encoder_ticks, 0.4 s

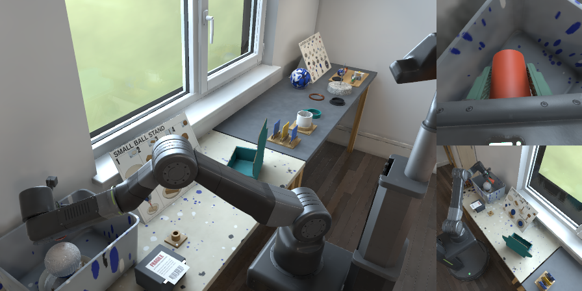R joints -45 65 43 -35 77 102, 681 377 186, 38 -41 -83, -73 -69 0, 52. Torso joints 426. Base. Camera -146 806 976, 46 -72 -52, -84 -55 2
1531,2786,2534,1649,2921,3206,52,426,0,0,2048

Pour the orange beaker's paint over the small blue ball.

1595,2775,2452,1911,2957,3055,47,426,0,0,2048
